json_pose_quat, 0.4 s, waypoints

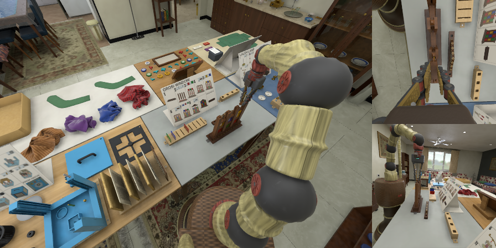R 612 -148 274, -1 1 -100, 83 56 0, 15. Base. Camera 5 191 878, 58 1 -81, 1 -100 0
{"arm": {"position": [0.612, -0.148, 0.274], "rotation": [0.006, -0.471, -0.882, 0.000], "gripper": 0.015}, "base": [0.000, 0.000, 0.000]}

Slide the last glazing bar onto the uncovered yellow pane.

{"arm": {"position": [0.612, -0.148, 0.232], "rotation": [0.001, -0.471, -0.882, -0.003], "gripper": 0.000}}
